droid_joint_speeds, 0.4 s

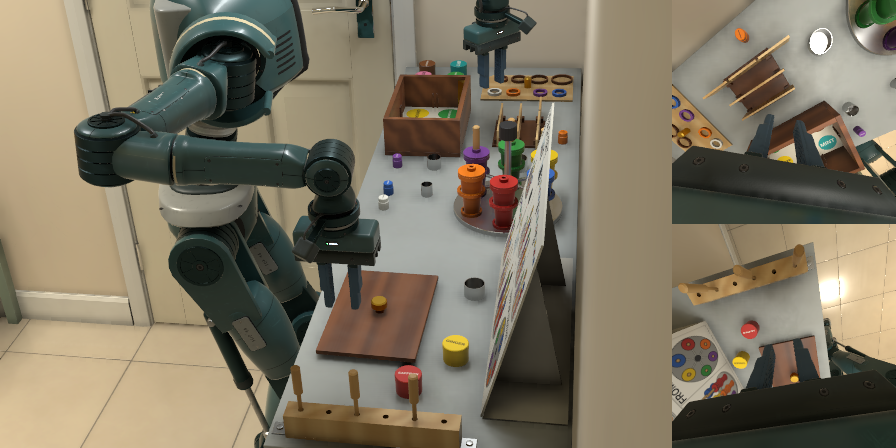R joints 80 118 -85 112 -86 85 -82, 220 -559 161, 1 1 -100, -97 23 0, 27. L joints 90 39 -94 86 -89 86 -9, 520 206 141, 0 0 -100, -83 -55 0, 29. Torso joints 454. Base. Camera 284 -1763 1009, -5 86 -52, 100 1 -8

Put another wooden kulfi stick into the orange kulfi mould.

[-0.01, 0.20, -0.16, -0.54, 0.04, -0.13, -0.75, 0.76, 0.00, 0.00, 0.00, 0.00, 0.00, 0.00, 0.00, 0.74, 0.001, 0.000, 0.000, 0.000]
